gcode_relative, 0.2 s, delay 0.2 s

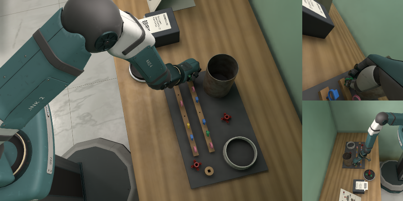R 580 216 46, 15 -4 -99, 87 47 11, 0, tips 15 43 124, 24 54 125, 6 54 126. Base. Camera 418 -186 945, 1 36 -93, 97 -22 -8

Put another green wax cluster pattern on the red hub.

G91 G1 X0.1 Y-0.4 Z5.5
M100 (thumb) -1.1 -1.7 1.3
